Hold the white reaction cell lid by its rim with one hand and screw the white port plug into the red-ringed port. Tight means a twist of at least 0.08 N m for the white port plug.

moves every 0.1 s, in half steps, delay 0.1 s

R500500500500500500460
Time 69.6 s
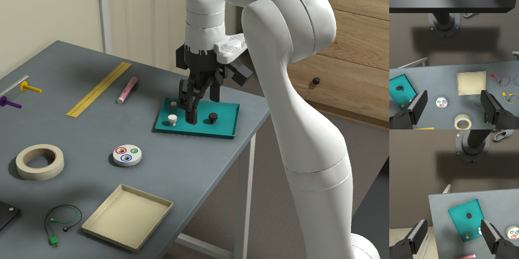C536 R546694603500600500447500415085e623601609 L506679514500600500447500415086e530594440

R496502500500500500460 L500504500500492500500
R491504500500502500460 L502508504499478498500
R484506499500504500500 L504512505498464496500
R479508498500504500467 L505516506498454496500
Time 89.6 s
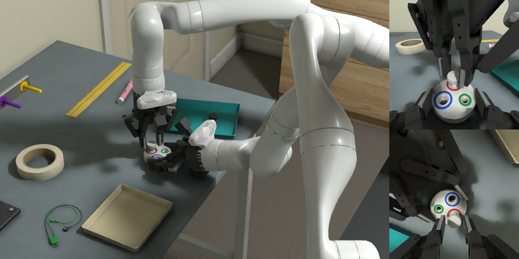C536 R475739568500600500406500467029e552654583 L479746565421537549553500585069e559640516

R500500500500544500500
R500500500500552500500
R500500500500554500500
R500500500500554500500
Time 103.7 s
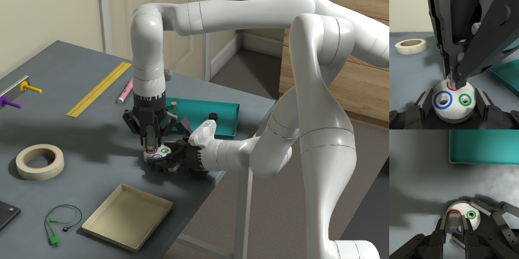C536 R475739568500600500599500483023e553649572 L479746565421537550553500585069e559640516

R500500500500554500500
R500500500500552500500
R501500502500552500500
R501500502499552498500
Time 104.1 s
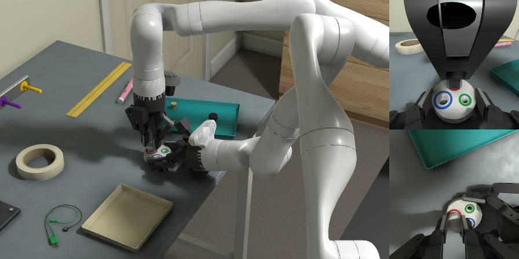C536 R475739568500600500583501445023e553648571 L479746565421537550553500585069e559640516

R500500500499552498500
R500500500500548500500
R500500500500530500500
hold
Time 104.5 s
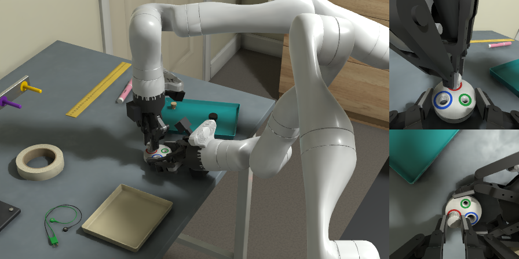C536 R475739568500600500556500417023e553649569 L479746565421537550553500585069e559640516

hold
R501500502500500500510
R501500502500498500508
R501500502500496500500
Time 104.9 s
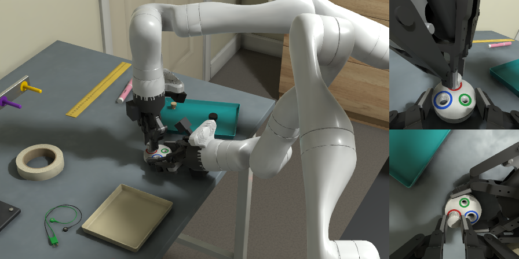C536 R475739568500600500552500415023e553649569 L479746565421536550553500585069e559640516

R501500502500490500500
R499500498500472500500
R500500496500456500500
R499500498500448500500
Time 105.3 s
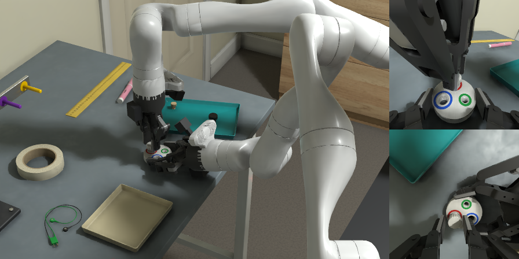C536 R475739568500600500565500424031e553649569 L479746565421536549553500585069e559640516

R501500502500446500500
R500500500500448500500
R499500498500448500500
R498500501500448500500
